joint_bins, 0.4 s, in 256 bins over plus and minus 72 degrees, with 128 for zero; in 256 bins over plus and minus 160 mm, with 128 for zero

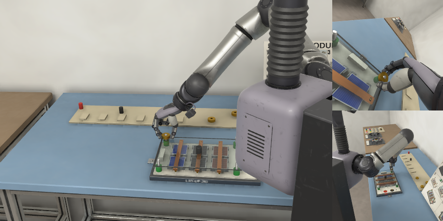R joints 127 30 29 116 44 18 -95, 489 -51 56, 3 2 -100, 83 56 4, 23, tips 13 18 105, 20 54 106, 5 54 106, -9 34 55. Torso joints 792. Base. Camera -361 642 694, 69 -57 -45, -65 -75 -5

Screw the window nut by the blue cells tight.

120 124 144 134 136 178 168 15 130 145 122 127 120 125 128 121 125 128 128 125 128 128 128 128
